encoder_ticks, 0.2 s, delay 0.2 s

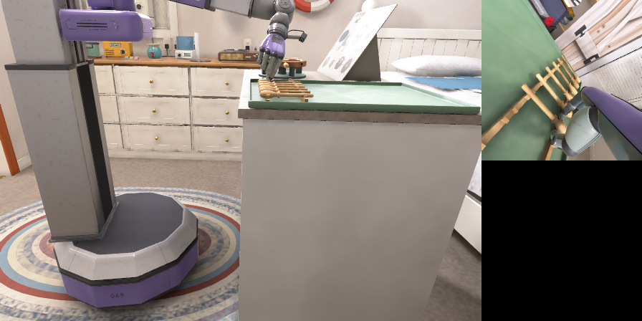R joints 16 78 108 -38 -90 83, 546 -257 893, -27 5 -96, -17 -99 0, 9, tips 15 28 122, 15 68 122, 6 36 87, -9 31 78, -19 32 71. Torso joints 712. Base. Camera 332 -1190 1020, 13 91 -39, 99 -13 2
2225,2937,108,1613,1026,2995,9,15,28,122,15,68,122,6,36,87,-9,31,78,-19,32,71,712,0,0,2048

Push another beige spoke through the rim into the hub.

2225,2935,109,1613,1028,2996,6,15,31,122,15,68,122,6,37,86,-9,31,78,-18,32,71,712,0,0,2048
